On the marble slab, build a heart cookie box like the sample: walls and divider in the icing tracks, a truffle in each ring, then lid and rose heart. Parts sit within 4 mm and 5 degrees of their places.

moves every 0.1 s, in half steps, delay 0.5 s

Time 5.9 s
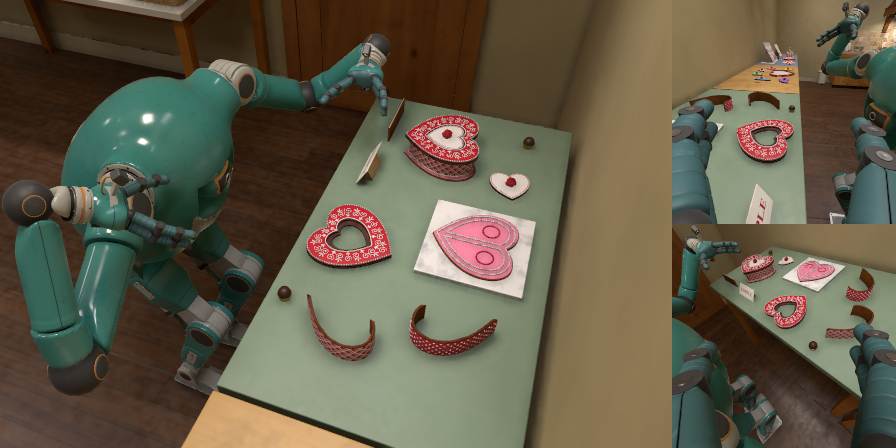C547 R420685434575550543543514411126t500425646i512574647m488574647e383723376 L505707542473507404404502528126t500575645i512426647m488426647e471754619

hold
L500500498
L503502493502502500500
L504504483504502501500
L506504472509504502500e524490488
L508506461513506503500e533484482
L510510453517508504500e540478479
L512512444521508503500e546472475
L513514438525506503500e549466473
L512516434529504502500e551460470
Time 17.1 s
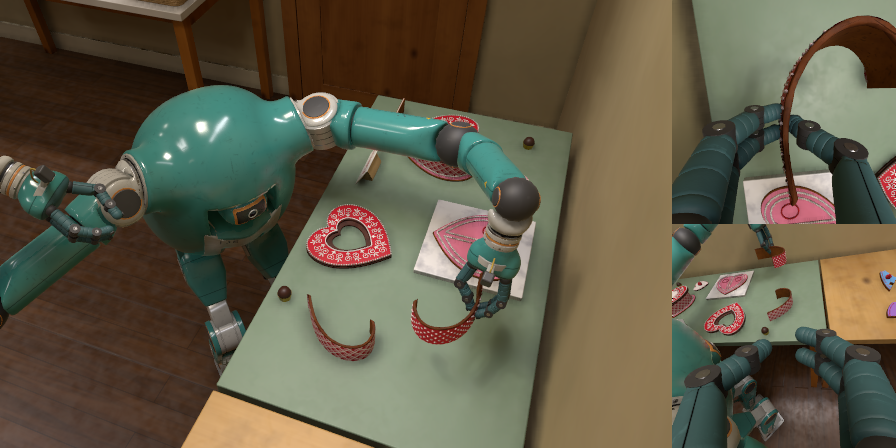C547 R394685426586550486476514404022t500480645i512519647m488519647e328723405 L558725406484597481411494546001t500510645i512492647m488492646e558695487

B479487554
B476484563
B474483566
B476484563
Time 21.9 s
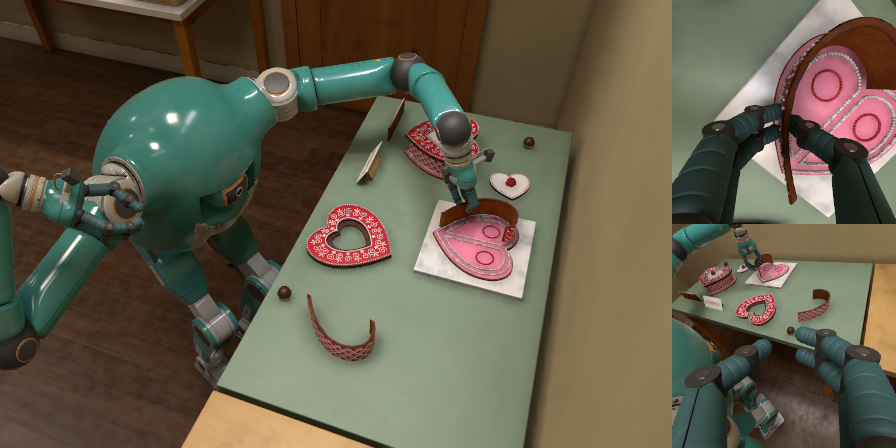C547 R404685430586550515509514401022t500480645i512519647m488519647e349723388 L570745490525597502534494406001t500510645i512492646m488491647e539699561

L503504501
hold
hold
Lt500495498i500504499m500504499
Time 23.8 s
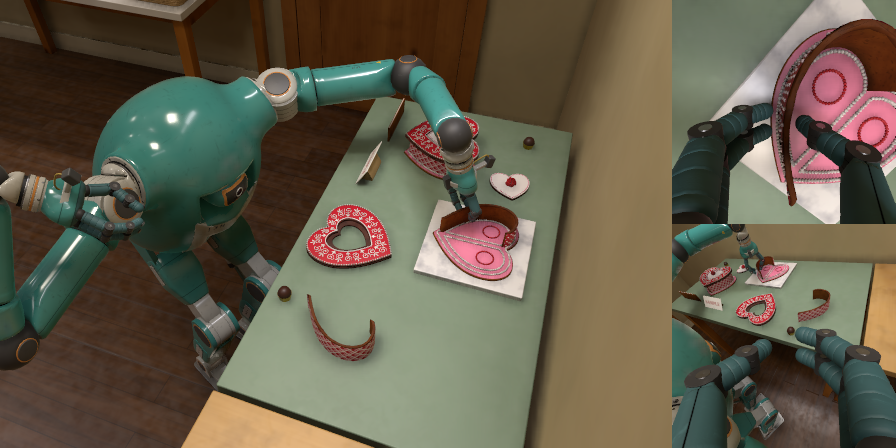C547 R404685430586550515509514401022t500480645i512519647m488519647e349723388 L570747490525597502533494406022t500520646i512481647m488481647e539700561

L497450514501498502500
L488440536503492501500
L479452563507484500500
L472476585509478499500
L470496598510474501500
L470502601510474501500
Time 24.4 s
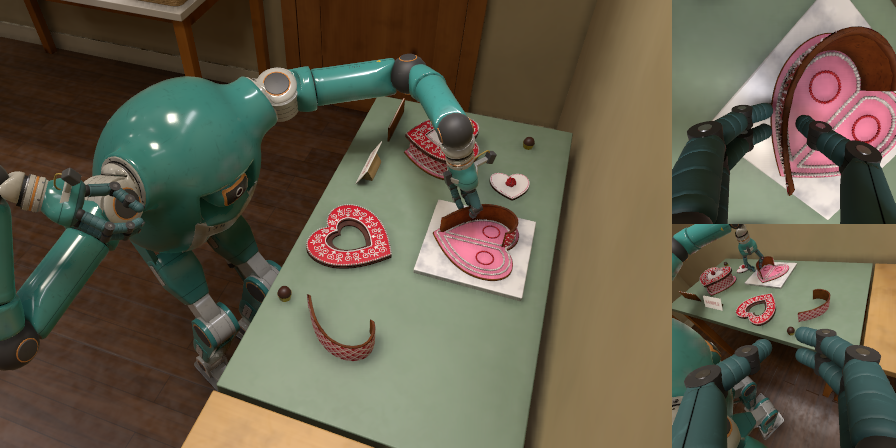C547 R404685430586550515509514401022t500480645i512519647m488519647e349723388 L570741491525597503533494406022t500520646i512481647m488481647e539698562

L470502601512474500500
L469500599512474500500
L469500599510474501500
L470500601510474501500
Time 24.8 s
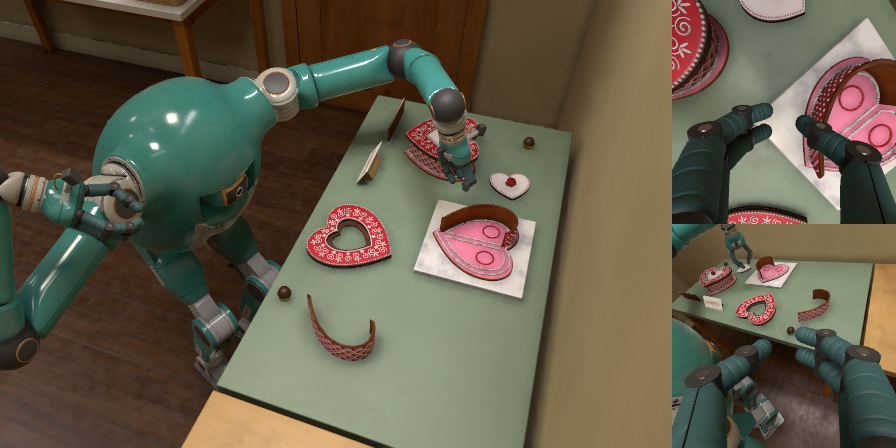C547 R404685430586550515509514401022t500480645i512519647m488519647e349723388 L565735505525596510545498411022t500520646i512481647m488481647e537694569

L470500601512474500500
L470502601512474500500
L470502601510474501500
L470500601510474501500
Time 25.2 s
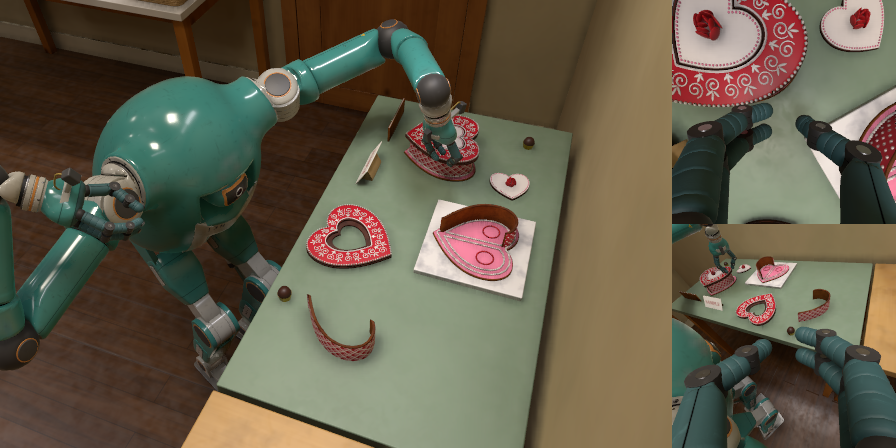C547 R404685430586550515509514401022t500480645i512519647m488519647e349723388 L559735527522595522561504421022t500520646i512481647m488481647e530689585

L470500601512474500500e434466545
L470500601512474500500e432470542
L471500599509474499500e428470537
L470500601509474499500e429470529
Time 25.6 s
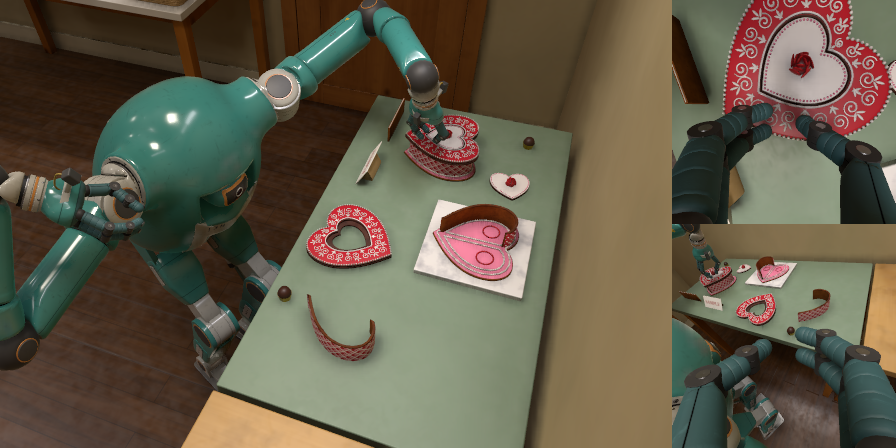C547 R404685430586550515509514401022t500480645i512519647m488519647e349723388 L552735552517592534577509437022t500520646i512481647m488481647e515679602

L470502598512474500500
L473504594512476500500
L478514573507482500500
L486526545504488500500
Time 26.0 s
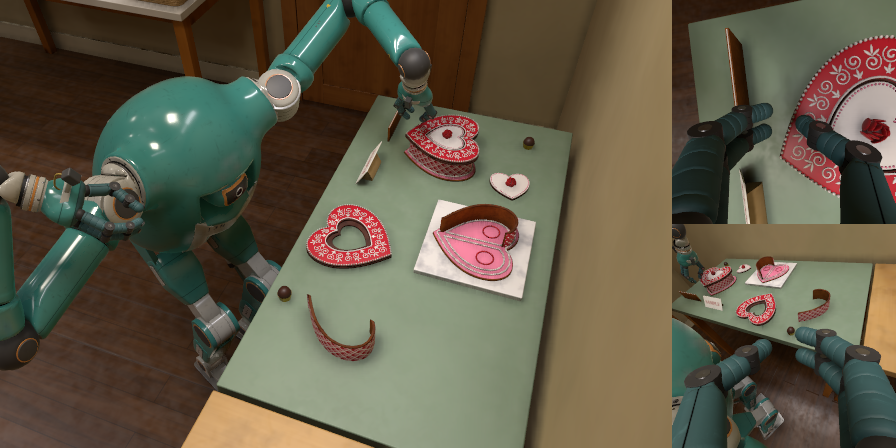C547 R404685430586550515509514401022t500480645i512519647m488519647e349723388 L545735574510589544587513453022t500520646i512481647m488481647e500672611

L494528520
hold
hold
hold
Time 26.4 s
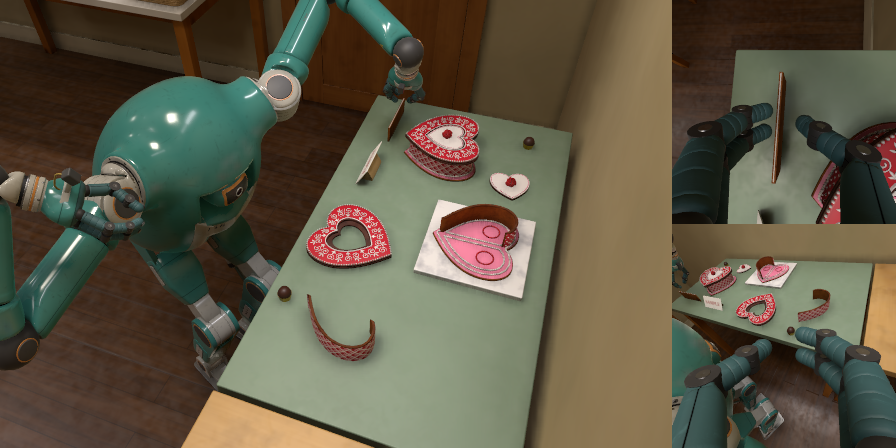C547 R404685430586550515509514401022t500480645i512519647m488519647e349723388 L539736593502586551594515470022t500520646i512481647m488481647e487666615

hold
hold
hold
L502500499
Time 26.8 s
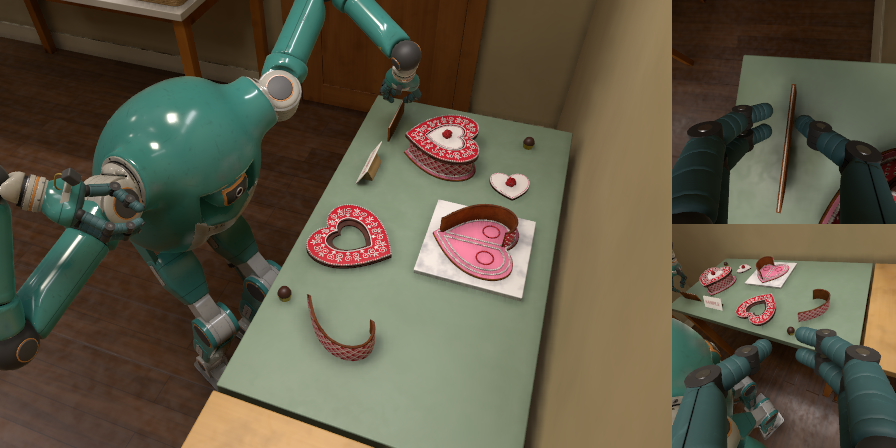C547 R404685430586550515509514401022t500480645i512519647m488519647e349723388 L538740596501585552595515472022t500520646i512481647m488481647e486666615

hold
L502500499
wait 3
R502500499
R503500498503500501500
R509500496
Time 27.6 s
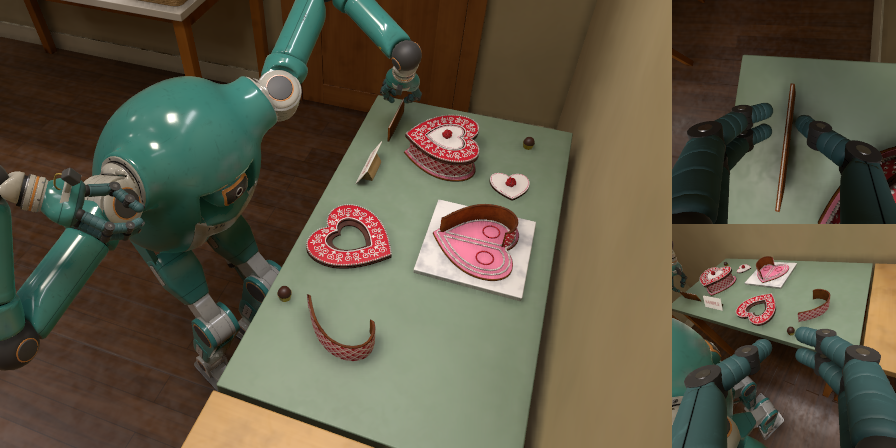C547 R404685430586550515509514401022t500480645i512519647m488519647e349723388 L539740596501585552595515472022t500520646i512481647m488481647e486666615

R515500493504502502500e509498496
R518500491507504503500e515500493
R521498489509504503500e519496493
R527500487509504503500e517498494
R533500486510504505500e519498493 L500500500
R538502485513506506500e522498493
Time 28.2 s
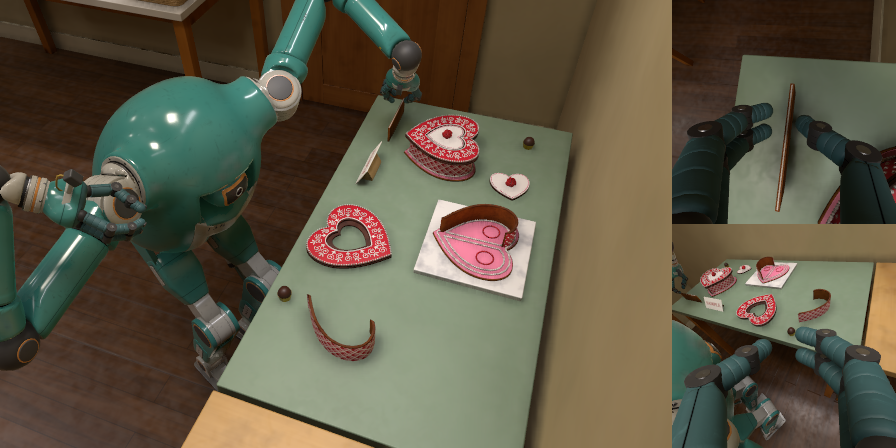C547 R406685429585550515508516402022t500480645i512519647m488519647e350723388 L539740596501585552595515472022t500520646i512481647m488481647e486666615

R542502485513508506500e525498491
R547506484512508507500e528496492
R551508484513508509500e530496490
R556510483514508510500e532494491
